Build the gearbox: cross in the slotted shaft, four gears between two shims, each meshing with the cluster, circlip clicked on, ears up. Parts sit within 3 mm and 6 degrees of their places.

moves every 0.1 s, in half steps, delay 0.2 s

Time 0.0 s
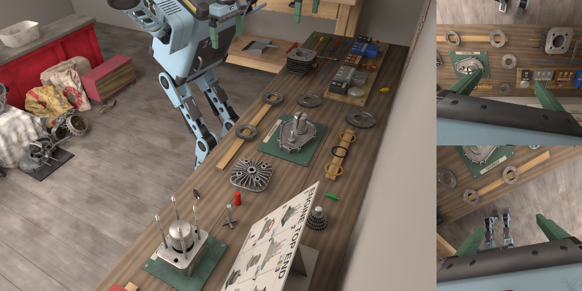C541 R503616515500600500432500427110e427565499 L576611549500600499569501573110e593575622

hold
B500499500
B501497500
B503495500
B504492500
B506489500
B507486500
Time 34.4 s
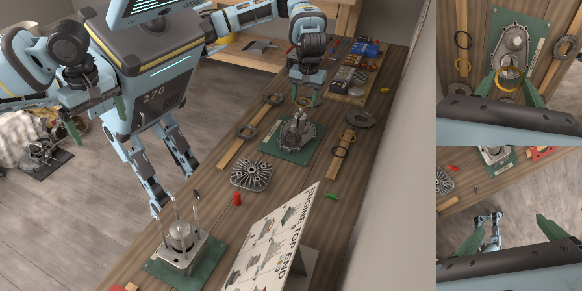C541 R426616398500600500432500427110e353587393 L568662484500600500414500550057e561600561

hold
hold
hold
L497508500
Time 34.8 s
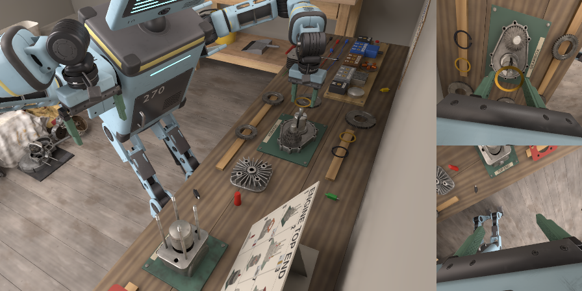C541 R426616399500600500432500427110e353587393 L568662485500600500414500550057e561600561

L497514500
hold
L500504500
hold
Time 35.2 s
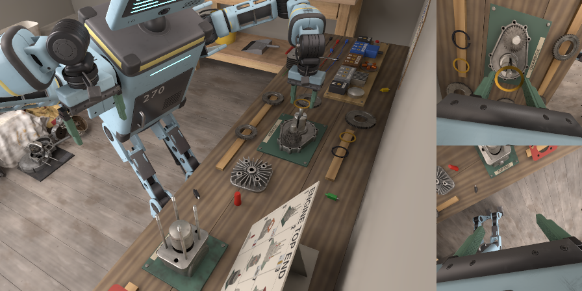C541 R426616399500600500432500427110e353587394 L567663485500600500414500550057e561600561

L500500500
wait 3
L500514500
L502532501
L502544501
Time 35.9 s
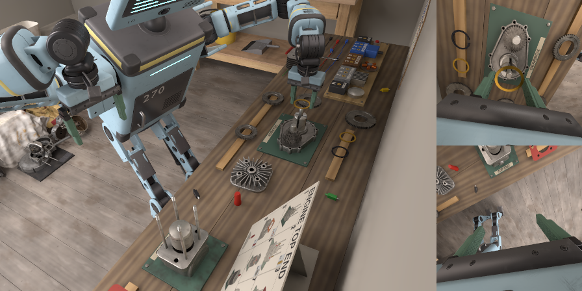C541 R426616399500600500432500427110e353587394 L567664485500600500414500550057e561600561

L500544500
L500534500
L500522500
L500518500
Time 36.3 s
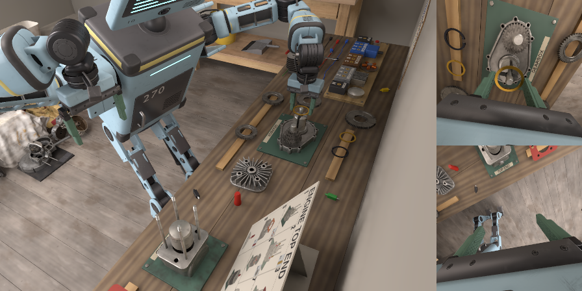C541 R426616399500600500432500427110e353587394 L568672485500600500414500550057e562604560

L500520500
L500524500
L500528500
L500532500e501504496
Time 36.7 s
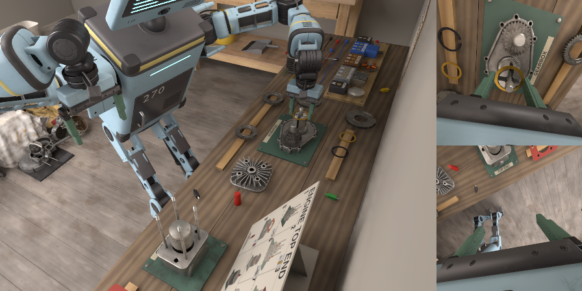C541 R426616399500600500432500427110e353587394 L568677485500600500414500550057e563606560

L498536499
L498532499
L498528499
L498516499
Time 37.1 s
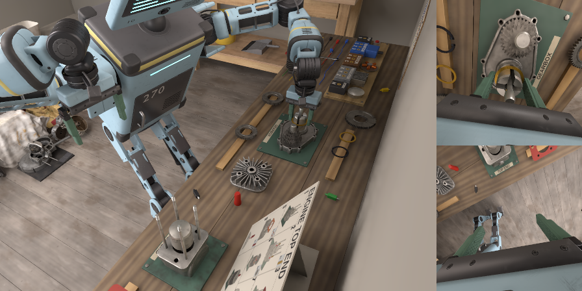C541 R426616399500600500432500427110e353587394 L568683485500600500414500550057e563608559

hold
hold
L498500499500500500510
hold
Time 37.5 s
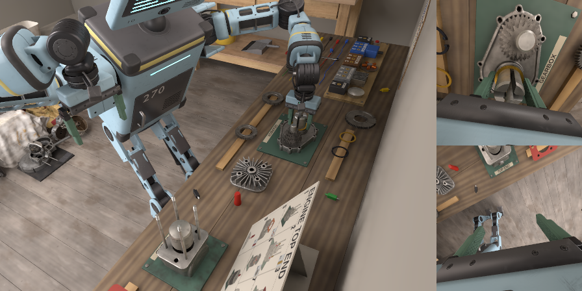C541 R426616399500600500432500427110e353587394 L568687485500600500414500550057e563609558

hold
hold
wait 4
L502482501
L502458501
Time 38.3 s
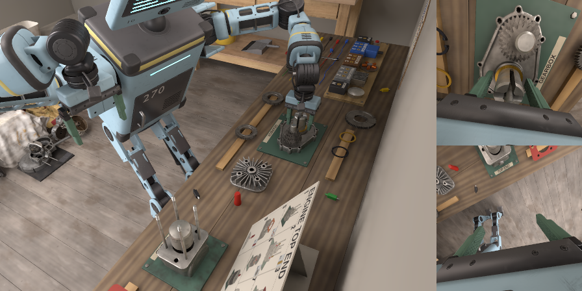C541 R426616399500600500432500427110e353587394 L568687485500600500414500550067e563609558

L500428500
L494410501
L470412502e491462514
L441430503e491464511
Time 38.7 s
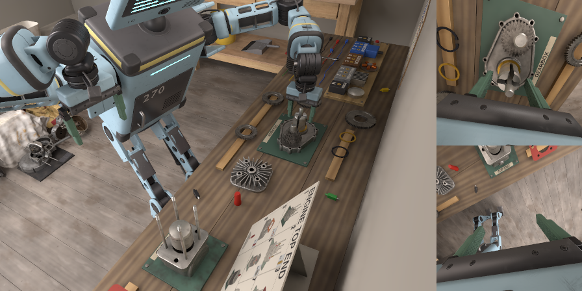C541 R426616399500600500432500427110e353587394 L567676485500600500414500550067e563606560

L414464504e495478506
L398496507500500500538e497484497
L396522508
L400540509
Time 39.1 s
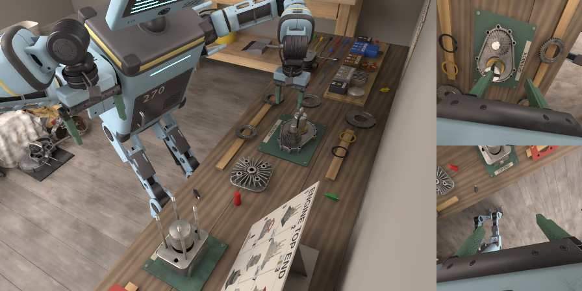C541 R426616399500600500432500427110e353587394 L553664486500600500414500550067e561600562

L401550507
L404556507
L412562506
L428564506e504522444
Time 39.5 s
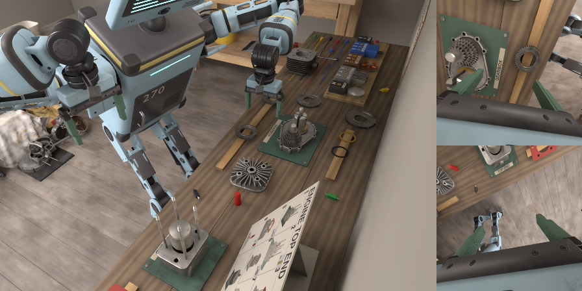C541 R426616399500600500432500427110e353587394 L531673487501600500414501550105e562600556

L456558503e504522460
L483546502e502522476
L497526500
hold
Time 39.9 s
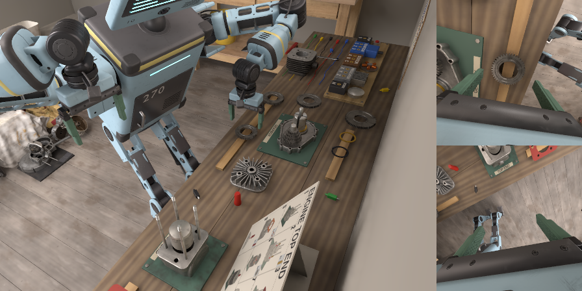C541 R426616399500600500432500427110e353587394 L518686488501600500414500550105e563604545

hold
hold
L500500500
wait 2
L503514497
L505526494
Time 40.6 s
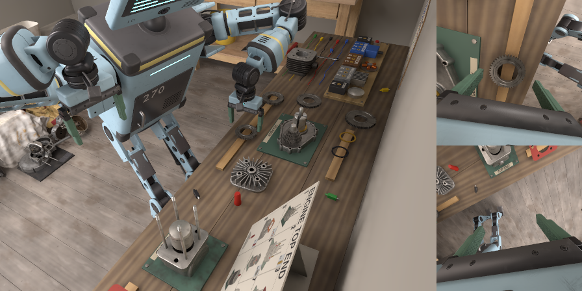C541 R426616399500600500432500427110e353587394 L518688488500600500414500550105e563606544

L504532495
L501530498
L500518500
hold
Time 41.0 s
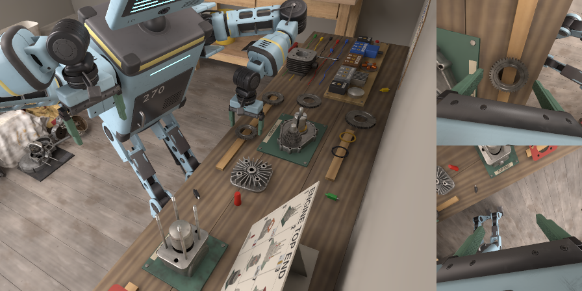C541 R426616399500600500432500427110e353587394 L519693487500600500414500550105e563609543

hold
L500498500500500500461
hold
hold
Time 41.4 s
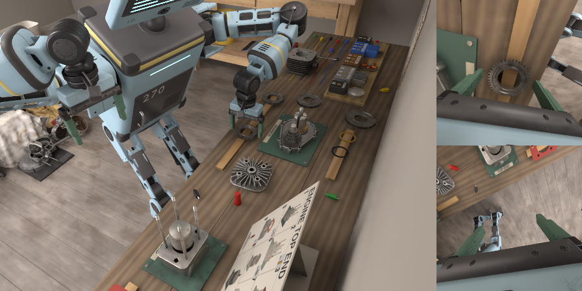C541 R426616399500600500432500427110e353587394 L519695487500600500414500550105e563611542

hold
hold
hold
L503484500500500500490
L507464501500500500490
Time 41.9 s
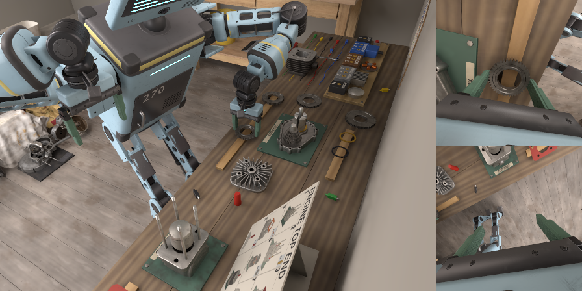C541 R426616399500600500432500427110e353587394 L519695487500600500414500550081e563610542

Re499500502 L523442498500500500490e496462530
L542426496e496458543
L563424495e496466556
L576434495e494472555
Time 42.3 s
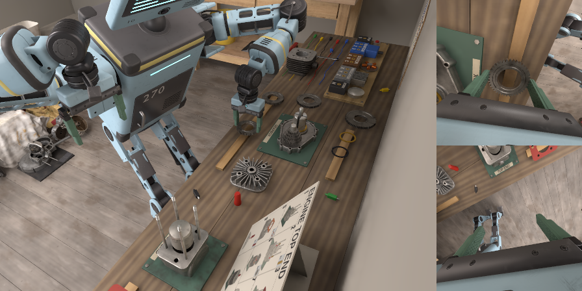C541 R426616399500600500432500427110e353587394 L521688487500600500414500550081e563606546

L582440495e493478546
L585438494
L588444494
L592454495
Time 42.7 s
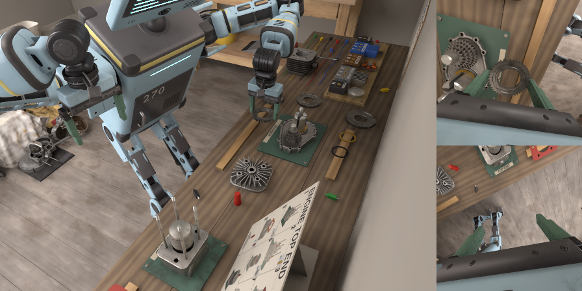C541 R426616399500600500432500427110e353587394 L537673486500600500414500550081e562600557

L592470495
L591482497
L571492496
L547496497e499494494
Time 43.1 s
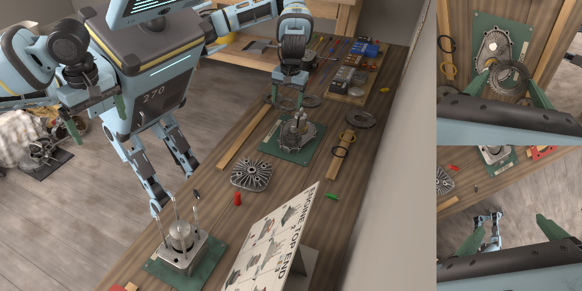C541 R426616399500600500432500427110e353587394 L556663485500600500414500551081e561599562

L523498498e499496494
Le500500500
hold
hold
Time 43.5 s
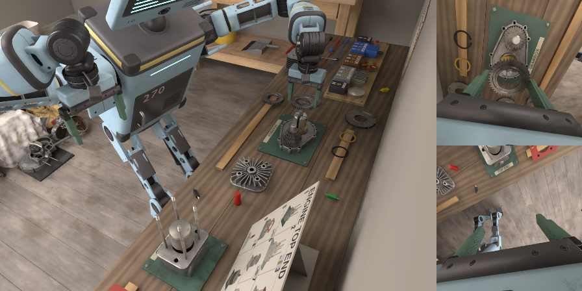C541 R426616399500600500432500427110e353587394 L568661485500600500414500550081e561599561

hold
hold
hold
L498514499
L498532499
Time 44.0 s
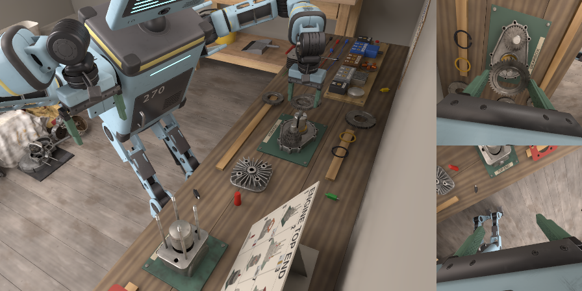C541 R426616399500600500432500427110e353587394 L568662485500600500414500550081e561599561

L499544502
L499544502
L499534502
L498524499
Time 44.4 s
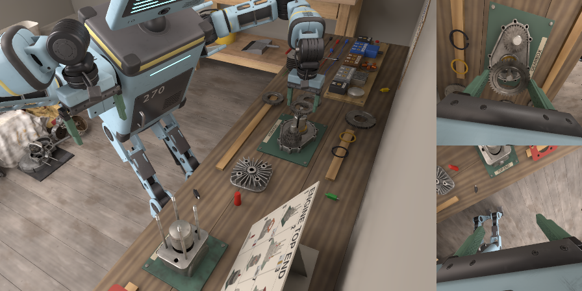C541 R426616399500600500432500427110e353587394 L567668485500600500414500550081e562602561

L498518499
L500518500
L500524500e501504496
L497532500e502506491
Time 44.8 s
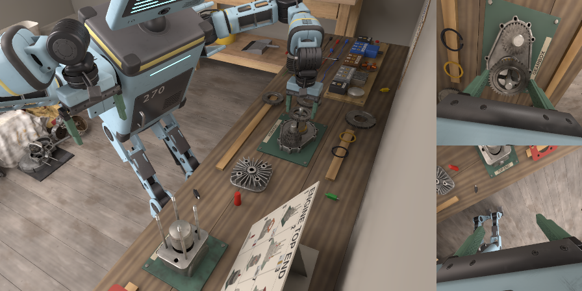C541 R426616399500600500432500427110e353587394 L567674485500600500414500550081e562605560

L497534500e502510494
L497536500e504516493
L497534500e502514494
L497528500
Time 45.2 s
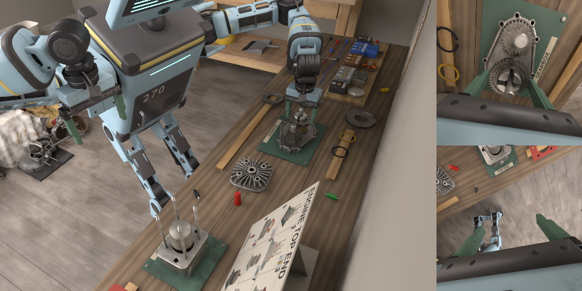C541 R426616399500600500432500427110e353587394 L568681485500600500414500550081e563606559

L497518500
hold
hold
L497500500500500500512
